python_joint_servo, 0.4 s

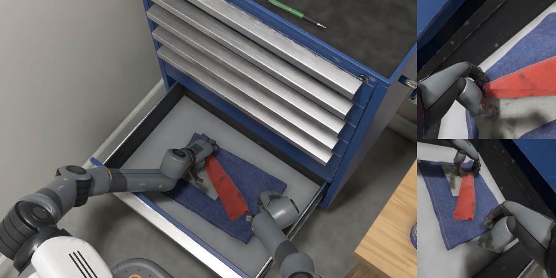R joints 65 29 -110 71 74 -20 32, 548 -55 256, -27 -6 -96, 74 63 -25, 30, tips 16 24 123, 26 70 125, 6 70 125, -15 71 121. L joints 27 29 -67 49 -9 -23 87, 594 220 188, 5 1 -100, -100 -2 -5, 62, tips 16 -7 123, 27 -85 125, 6 -86 125, -16 -86 121. Torso joints 275. Base. Camera 145 -284 1879, 28 30 -91, 63 -77 -6
right.servo_j([1.127, 0.511, -1.927, 1.234, 1.287, -0.346, 0.553])
right.gripper.move(0.030)
right.move_thumb(0.016, 0.024, 0.123)
right.move_index(0.026, 0.070, 0.125)
right.move_middle(0.006, 0.070, 0.125)
right.move_ring(-0.015, 0.071, 0.121)
left.servo_j([0.476, 0.497, -1.177, 0.854, -0.159, -0.394, 1.512])
left.gripper.move(0.062)
left.move_thumb(0.016, -0.007, 0.123)
left.move_index(0.027, -0.085, 0.125)
left.move_middle(0.006, -0.086, 0.125)
left.move_ring(-0.016, -0.086, 0.121)
torso.move(0.275)
base.move(0.000, 0.000, 0.000)

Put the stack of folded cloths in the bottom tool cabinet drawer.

left.servo_j([0.481, 0.494, -1.177, 0.846, -0.156, -0.391, 1.509])
left.gripper.move(0.051)
left.move_thumb(0.017, -0.013, 0.123)
left.move_index(0.027, -0.080, 0.125)
left.move_middle(0.006, -0.081, 0.125)
left.move_ring(-0.016, -0.081, 0.121)
